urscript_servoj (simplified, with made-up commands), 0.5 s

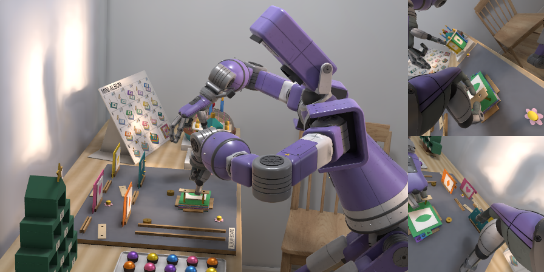R joints 132 54 -85 127 74 -73 52, 481 -104 172, 0 0 -100, 91 42 0, 96, tips 15 -12 123, 23 102 125, 6 107 125, -10 40 66. L joints 109 62 -79 123 97 -55 -40, 438 112 68, 20 -1 -98, 5 100 0, 9, tips 18 -30 107, 18 -63 108, 6 -45 64, -10 -43 56. Torso joints 328. Base. Camera 365 1854 763, 4 -96 -28, -100 -5 6
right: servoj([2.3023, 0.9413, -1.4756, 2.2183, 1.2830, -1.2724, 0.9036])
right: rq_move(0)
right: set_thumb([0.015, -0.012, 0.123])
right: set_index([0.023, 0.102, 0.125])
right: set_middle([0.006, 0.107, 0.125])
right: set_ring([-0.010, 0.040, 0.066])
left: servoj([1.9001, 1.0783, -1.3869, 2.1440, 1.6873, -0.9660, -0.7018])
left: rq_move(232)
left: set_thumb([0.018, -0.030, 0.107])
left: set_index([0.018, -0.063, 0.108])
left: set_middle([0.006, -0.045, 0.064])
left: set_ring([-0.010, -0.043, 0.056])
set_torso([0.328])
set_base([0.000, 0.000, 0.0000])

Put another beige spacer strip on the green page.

right: set_index([0.023, 0.106, 0.124])
left: servoj([1.8687, 1.0762, -1.3994, 2.1377, 1.6592, -0.9413, -0.7129])
left: rq_move(255)
left: set_thumb([0.018, -0.034, 0.104])
left: set_index([0.019, -0.059, 0.105])
